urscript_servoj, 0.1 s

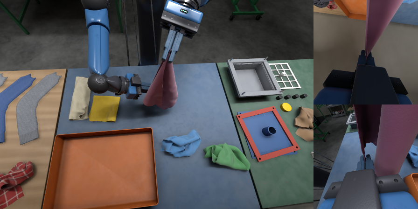R joints -6 8 71 64 -90 -102, 433 24 159, -18 88 -44, 98 20 1, 6. L joints -24 -12 141 -5 -68 -167, 478 56 411, 83 -29 -47, 26 96 -14, 6. Torso joints 840. Base. Camera 738 10 704, -39 5 -92, 0 100 6
servoj([-0.1082, 0.1474, 1.2430, 1.1092, -1.5752, -1.7805]) # right
rq_move(239) # right
servoj([-0.4209, -0.2016, 2.4651, -0.0797, -1.1827, -2.9182]) # left
rq_move(238) # left
set_torso([0.840])
set_base([0.000, 0.000, 0.0000])

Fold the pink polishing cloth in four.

rq_move(241) # left
set_base([0.000, 0.000, -0.0001])
